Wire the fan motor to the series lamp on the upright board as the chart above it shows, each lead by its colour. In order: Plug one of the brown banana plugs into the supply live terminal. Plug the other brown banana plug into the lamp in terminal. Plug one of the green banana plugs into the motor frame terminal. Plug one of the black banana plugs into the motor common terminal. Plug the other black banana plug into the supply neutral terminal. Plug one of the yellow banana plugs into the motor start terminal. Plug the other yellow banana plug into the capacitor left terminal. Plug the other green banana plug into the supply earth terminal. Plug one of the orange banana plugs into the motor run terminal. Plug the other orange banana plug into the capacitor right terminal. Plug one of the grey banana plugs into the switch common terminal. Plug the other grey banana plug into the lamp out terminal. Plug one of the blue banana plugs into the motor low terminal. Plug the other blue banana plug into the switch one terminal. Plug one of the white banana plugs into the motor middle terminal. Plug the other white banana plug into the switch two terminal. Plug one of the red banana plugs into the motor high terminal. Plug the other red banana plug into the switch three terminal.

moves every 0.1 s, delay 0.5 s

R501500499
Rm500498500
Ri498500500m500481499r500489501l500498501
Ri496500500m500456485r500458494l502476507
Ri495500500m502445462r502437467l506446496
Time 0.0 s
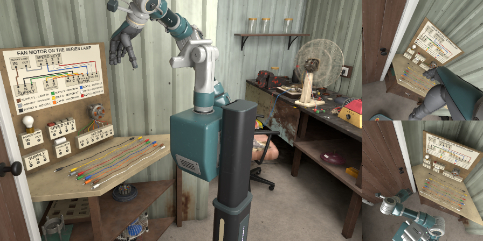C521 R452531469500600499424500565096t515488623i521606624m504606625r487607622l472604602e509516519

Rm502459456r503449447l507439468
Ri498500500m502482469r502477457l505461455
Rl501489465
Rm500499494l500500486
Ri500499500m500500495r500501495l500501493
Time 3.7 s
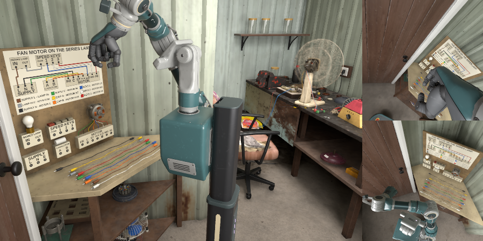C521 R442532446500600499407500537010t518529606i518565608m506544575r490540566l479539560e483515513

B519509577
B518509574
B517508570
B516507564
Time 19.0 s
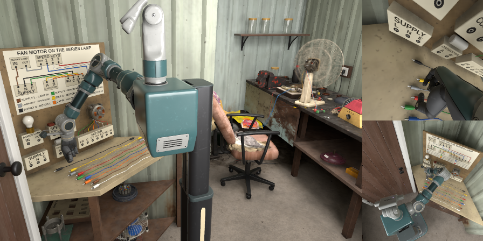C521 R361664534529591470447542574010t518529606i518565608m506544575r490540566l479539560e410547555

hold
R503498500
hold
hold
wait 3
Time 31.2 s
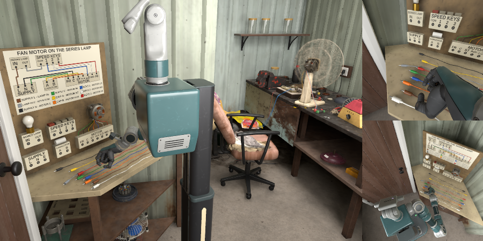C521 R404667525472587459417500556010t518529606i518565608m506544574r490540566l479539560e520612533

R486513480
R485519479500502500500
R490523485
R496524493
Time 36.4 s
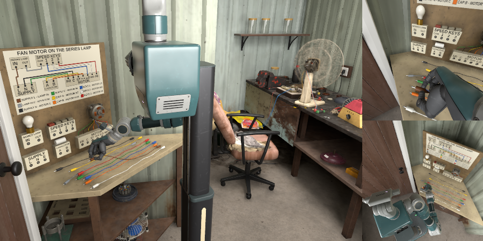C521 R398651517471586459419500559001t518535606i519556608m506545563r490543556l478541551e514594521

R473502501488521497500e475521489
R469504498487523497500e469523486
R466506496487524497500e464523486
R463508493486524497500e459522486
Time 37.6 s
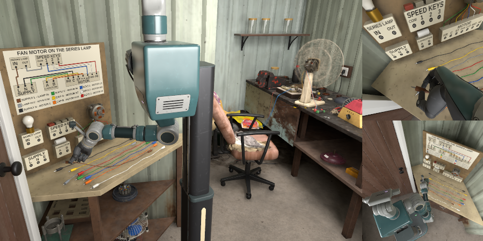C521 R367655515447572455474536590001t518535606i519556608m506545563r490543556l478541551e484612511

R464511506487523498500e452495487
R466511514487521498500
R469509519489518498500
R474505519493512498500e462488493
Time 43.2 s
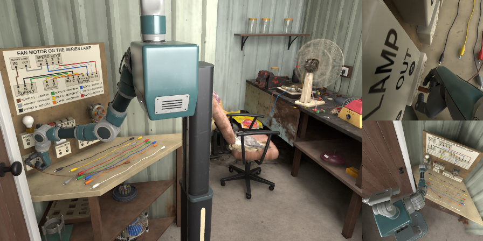C521 R317666526424562478542572555011t518529606i518565608m506543573r490541564l478540559e423605505

R507495499
R518488497
R531484494500501500500
R543482490500503499500
R551484493500506496500e541514497
R555490505501511493500e536510500
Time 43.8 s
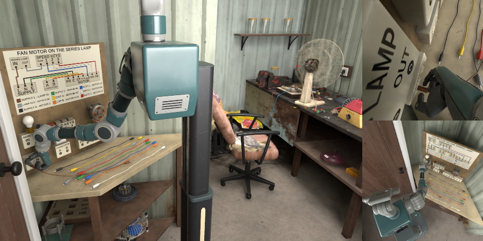C521 R317666526424562478542572555010t518529607i518565608m506543574r490540566l479539560e424605505

R554495517502514491500t499496500i499504500e530507500
R553497524502516490500e525505500
R552498526502517490500e522503502
R552499527502517490500i500501500
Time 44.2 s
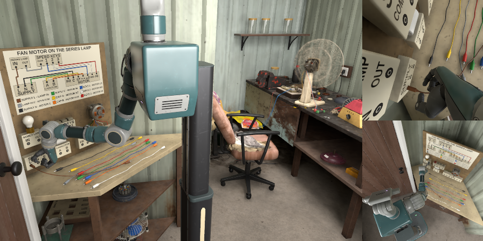C521 R329660524424562480544571555010t518529607i518565608m506543574r490540566l479539560e436611504

R551500529502517490500
R551500530502517489500
R550500529502518488500e513500507
R550501528502519488500e511499508
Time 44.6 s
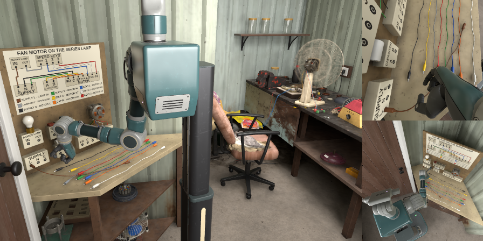C521 R352657530430571495562564546014t517527607i517568608m506543574r490540566l479539560e451614503

R550501527502520488500e508499506
R549502524502521487500e503499505
R545504520503522486500e498500505
R538505515503523485500e489500499
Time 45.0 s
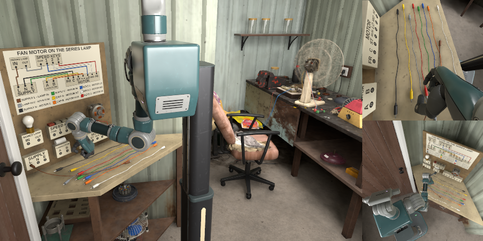C521 R374657544443581514580552530016t517525607i517569608m506543574r490540566l479539560e459615504

R530507509503523486500e473501483
R522509501503523486500e458500468
R516510493502522486500e453497469
R511511490502520487500e458494480
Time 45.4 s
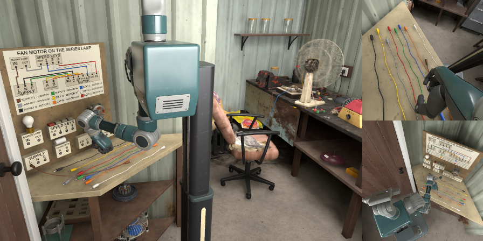C521 R397658556465589530593535505016t517525607i517569608m506543574r490540566l479539560e464615506

R509512491502516489500e466493489
R507513494502512492500e473493494
R505511496501508495500e481494498
hold
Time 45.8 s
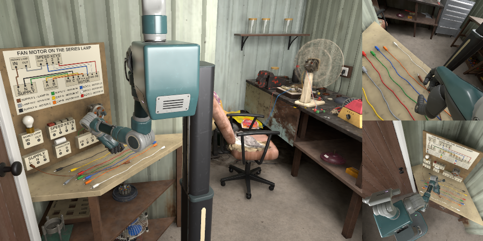C521 R412661562496591540595516474016t517525607i517569608m506543574r490540566l479539560e454615499

R501501499
hold
hold
hold
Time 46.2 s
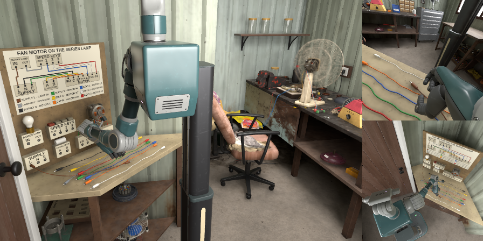C521 R416666558521589541587502451016t517525607i517569608m506543574r490540566l479539560e440613493

hold
R500500500
R500500501
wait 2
R501499499
Rt500498500i500501500
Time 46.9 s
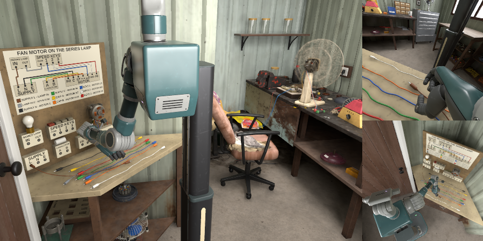C521 R417668558524588540586500448016t517525607i517569608m506543574r490540566l479539560e438612492

R507502501500498500500i500502500e501501497
R514505504501494499500t500498500e505502492
R522511506501491499500e509503488
R526517507501490500500e509502486
R520522505501492500500e503500490
R509523502e497499499
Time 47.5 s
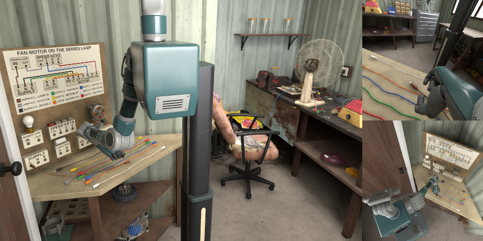C521 R416668558524588540586500448016t517525607i517569608m506543574r490540566l479539560e437612493

R502519500500499500500
R500512500
R500506499
hold
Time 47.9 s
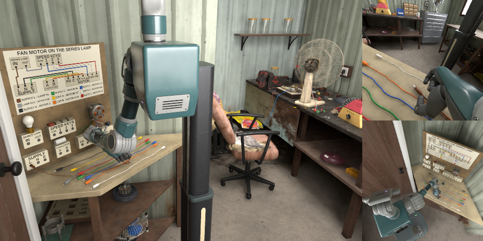C521 R424673561520588543591500459019t517523607i517571608m506543574r490540566l479539560e441613488

hold
Rt499501500i500498500
Rt499505500i500495500
Rt500505500
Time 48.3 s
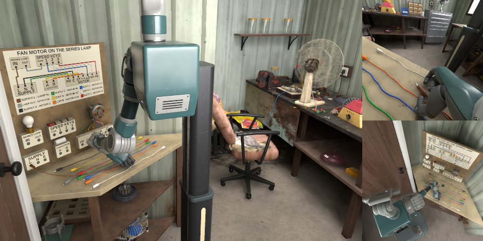C521 R426681562518588544592500462019t517523607i517571608m506543574r490540566l479539560e440613488

Ri501495500
Ri501495500
Ri501495500
Rt499502501i500495500
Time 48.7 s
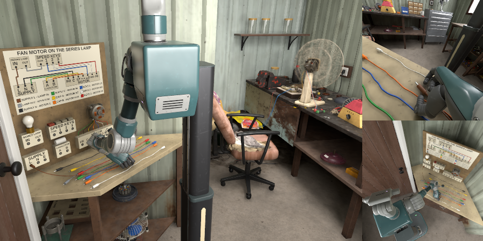C521 R426681562518588544592500462018t518524606i517570608m506543574r490540566l479539560e440613488

Rt499503501i500495500
Rt499504500i500495500
Rt500505500i501495500
Ri501495500
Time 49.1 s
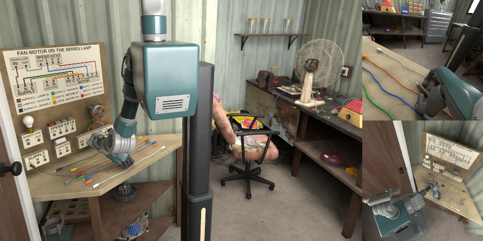C521 R426681562518588544592500462010t518528606i518563608m506543574r490540566l479539560e440613488

Rt500503499i501496498
Rt500508497i501492495m500500497r500500497l500500498
Rt500513494i502488492
Rm500500497r500500497l501500497
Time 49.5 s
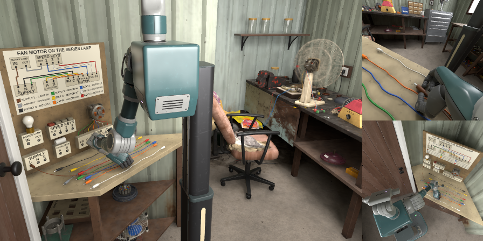C521 R426681562518588544592501462005t518530606i518558608m506543574r490540566l479539560e440613488

Ri502488493m500500497r500500497
Rm500500497l501501497
Rt501512494m500500497r500500497
Ri500487492m500500497r500500497l500500498
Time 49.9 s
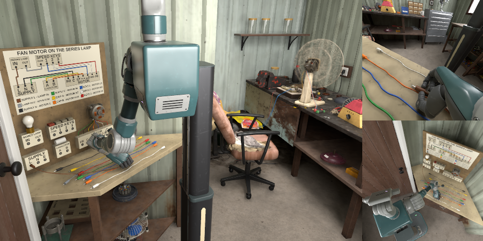C521 R426681562518588544592500462001t518533606i519555608m506543573r490540564l479539558e440613488

Rm500500497l500500498
R501491500499499499500t501511495m500500497r500501497l500500498
R498477502498497499500i500488493m500500497l500501498
R490467508494490499500m500501498r499501498
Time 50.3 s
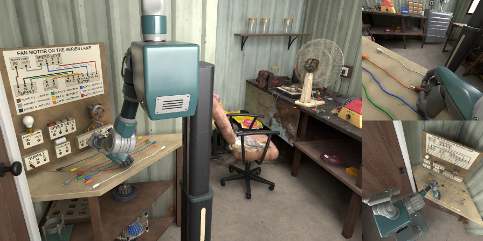C521 R426681562518588544592500462000t518534606i521556609m506543569r490540561l479540555e440613488

R481463514489484499500m500501498r499501499l500501499
R474467517486480499500t502510495m500501499
R471474514486479499500
R466478503487479500500r500502499l500501499
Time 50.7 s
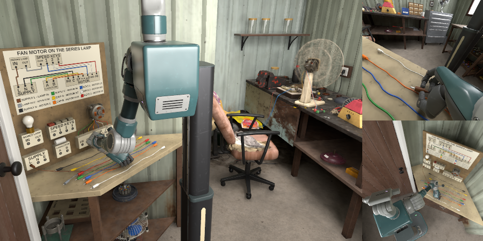C521 R426679562518588544593499463000t517534607i521555609m506543565r491541558l479540553e440613488

R460477490488479503500
R457477478490480505500
R458479472491482506500
R460481468492484506500e490495488
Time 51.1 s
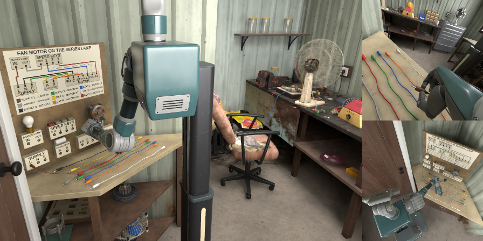C521 R416665567510594532599494487001t517534607i519555609m506545563r490542556l478541551e438612490

R461482467493486507500
R461483465494487507500
R461483464495488507500
R462483463495488508500e490494487
